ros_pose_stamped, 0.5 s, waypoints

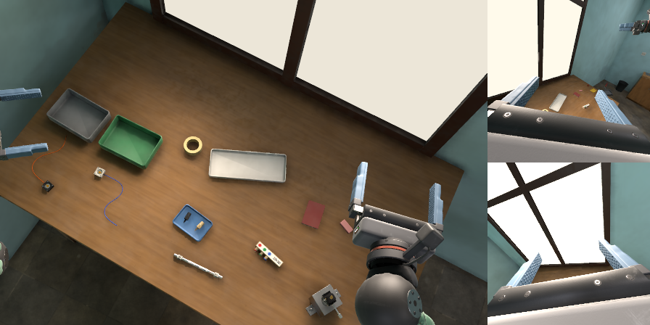R 601 -418 697, 97 8 -21, 7 -100 -7, 110. L 555 250 531, 54 -83 -15, -84 -54 -3, 109. Camera 242 -249 1471, 36 9 -93, 33 -94 4
right_pose: {position: {x: 0.6006, y: -0.4184, z: 0.6968}, orientation: {x: -0.778, y: -0.006, z: -0.626, w: 0.048}}
right_gripper: {position: 0.1100}
left_pose: {position: {x: 0.5551, y: 0.2497, z: 0.5312}, orientation: {x: 0.661, y: -0.372, z: 0.578, w: 0.301}}
left_gripper: {position: 0.1091}

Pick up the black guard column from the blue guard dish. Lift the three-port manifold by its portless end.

right_pose: {position: {x: 0.5832, y: -0.3663, z: 0.6749}, orientation: {x: -0.817, y: 0.037, z: -0.539, w: 0.200}}
right_gripper: {position: 0.1000}
left_pose: {position: {x: 0.5659, y: 0.2225, z: 0.4910}, orientation: {x: 0.626, y: -0.479, z: 0.549, w: 0.279}}
left_gripper: {position: 0.0960}
